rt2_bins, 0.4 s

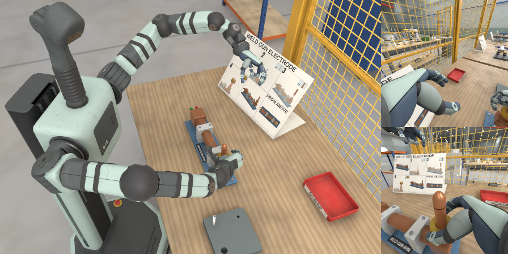R 523 88 978, -40 65 -64, 86 52 -1, 55, tips 14 1 104, 20 68 105, 5 69 105, -9 34 55. L 570 312 1150, 2 -74 -68, -100 -3 1, 49, tips 13 -8 104, 20 -70 106, 5 -71 105, -9 -34 56. Base. Camera 580 -648 1909, -17 66 -73, 97 23 -2

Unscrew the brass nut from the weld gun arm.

0 123 98 128 128 128 128 109 128 131 128 128 129 128 128 129 128 128 128 128 130 128 127 128 128 128 97 128 128 128 128 128 128 128 128 128 128 128 128 128 128 128
